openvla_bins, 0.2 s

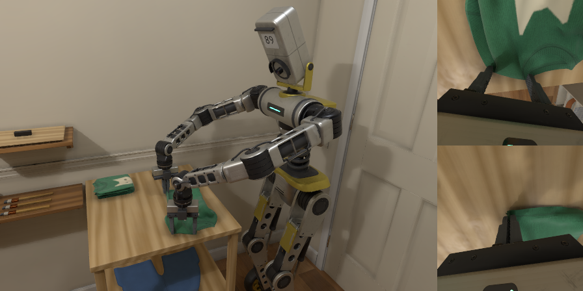R -242 207 1346, -2 93 36, 92 -12 38, 3. L -131 317 1090, -3 93 36, 100 1 5, 70. Base. Camera 1488, 2 -93 -36

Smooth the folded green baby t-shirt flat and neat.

129 130 126 128 128 128 0 128 128 128 128 128 128 162 128 128 128
